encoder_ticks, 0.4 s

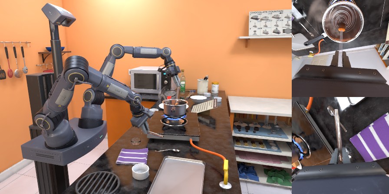R joints -3 42 29 101 -36 35 73, 477 34 974, 16 39 -91, -35 -84 -42, 12. L joints -10 26 -36 63 17 67 132, 596 361 1174, 43 -17 -89, 36 93 0, 11. Torso joints 546. Base. Camera 814 -1003 1430, -30 92 -24, 95 30 -1
2013,2529,2372,3198,1641,2447,2879,12,1933,2349,1637,2769,2239,2815,3548,11,546,0,0,2048

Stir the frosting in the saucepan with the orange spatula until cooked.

2013,2528,2372,3199,1641,2447,2879,0,1933,2349,1637,2769,2239,2815,3548,0,546,0,0,2048
